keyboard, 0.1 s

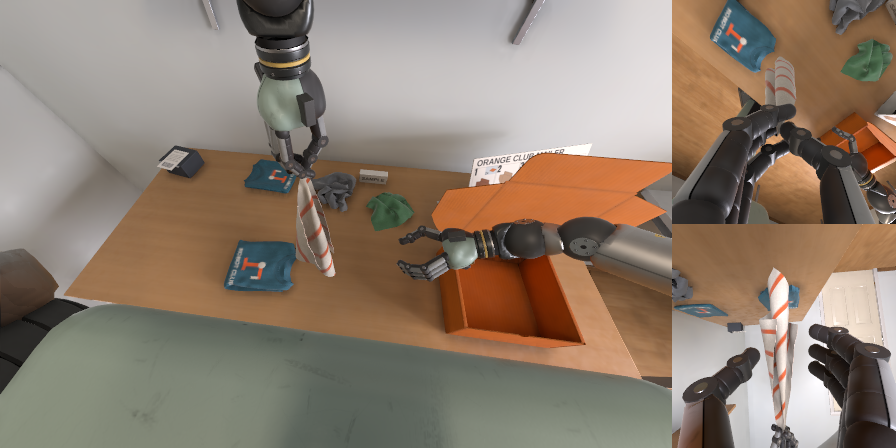R 172 502 235, -86 50 9, -11 -1 -99, 52, tips 0 -35 145, 23 35 147, 0 34 147, -23 34 147. L -58 272 298, 1 100 -2, 85 0 53, 0, tips 0 4 145, 23 3 144, 0 -11 150, -23 3 145. Base. Head 7 57. Camera 1564, 0 84 54, 100 0 0

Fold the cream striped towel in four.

L> s1 q4
